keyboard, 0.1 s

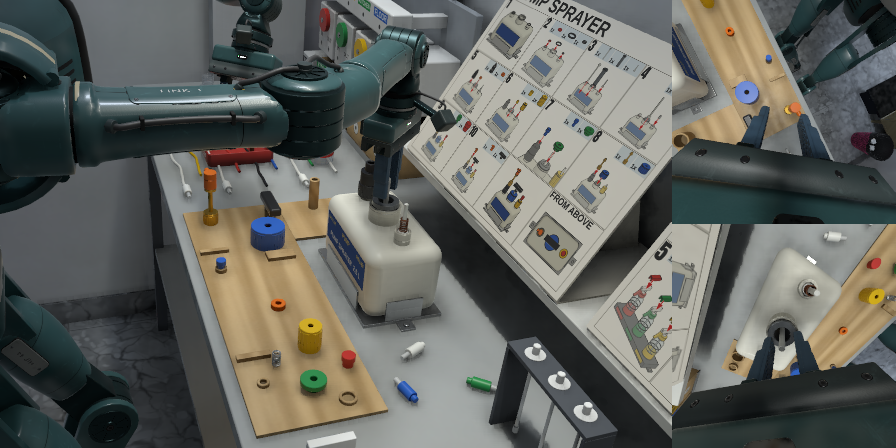R 112 516 1008, 0 100 0, -47 0 -89, 28. L -139 501 1176, -17 87 -46, -95 -1 32, 40. Base. Camera 689, 4 50 86, 100 -7 0

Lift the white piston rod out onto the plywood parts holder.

-
